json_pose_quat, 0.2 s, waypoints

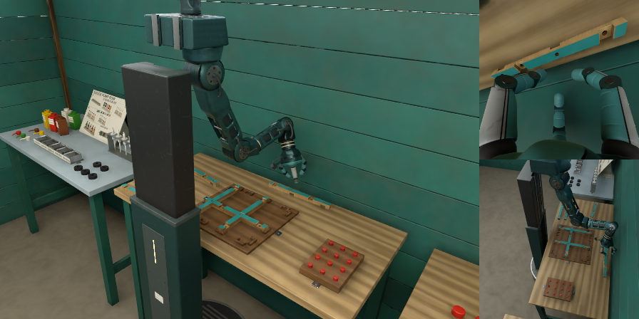R 511 -134 92, 35 -9 -93, 74 63 22, 47, tips 0 -31 152, 27 16 152, -27 16 153. Base. Camera -753 -826 836, 71 57 -43, 63 -77 2
{"arm": {"position": [0.511, -0.134, 0.092], "rotation": [0.180, 0.428, 0.885, 0.037], "gripper": 0.047, "thumb": [0.000, -0.031, 0.152], "index": [0.027, 0.016, 0.152], "middle": [-0.027, 0.016, 0.153]}, "base": [0.000, 0.000, 0.000]}

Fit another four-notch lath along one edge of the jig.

{"arm": {"position": [0.499, -0.176, 0.066], "rotation": [0.020, 0.268, 0.963, -0.003], "thumb": [0.000, -0.032, 0.152], "index": [0.028, 0.016, 0.152], "middle": [-0.027, 0.016, 0.152]}, "base": [0.000, 0.000, -0.001]}
